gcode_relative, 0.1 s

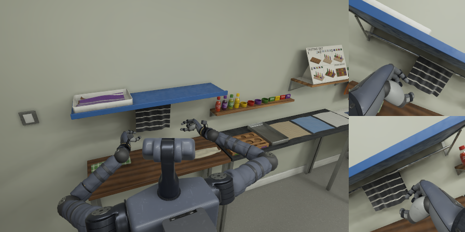R 622 -300 1145, 55 77 -32, 83 -47 31, 17, tips 15 25 124, 15 69 125, 7 44 74, -10 40 66, -22 39 59. L 624 -7 1149, 52 -79 -32, -85 -44 -31, 16, tips 15 -25 124, 15 -69 125, 7 -44 74, -10 -41 66, -22 -39 60. Base. Camera -455 174 1816, 83 -32 -45, -37 -93 -1

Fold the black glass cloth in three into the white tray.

T1 G91 G1 X11.9 Y1.0 Z-1.9 A0.4 B-0.2 C-0.7 S17.3
T2 G91 G1 X11.2 Y-1.6 Z-1.4 A-0.6 B-0.1 C0.3 S16.7
